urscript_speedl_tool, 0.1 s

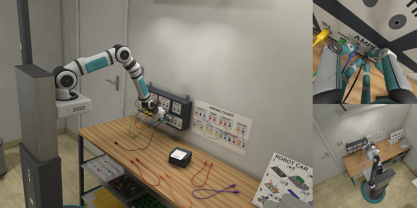R 134 754 1758, 56 65 52, 50 24 -83, 49, tips 0 -48 147, 25 -8 147, 21 30 147, -3 13 147, -10 -9 147. Base. Camera 1688, 3 34 94, 100 -9 0

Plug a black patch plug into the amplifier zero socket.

speedl(in_tool([0.000, 0.000, 0.000, 0.00, 0.00, 0.00]), a=5)
rq_move(203)
set_thumb([0.000, 0.020, 0.002])
set_index([0.000, 0.000, 0.000])
set_middle([0.000, 0.000, 0.000])
set_ring([0.000, 0.000, 0.000])
set_little([0.000, 0.000, 0.000])
set_base([0.000, 0.000, 0.00])
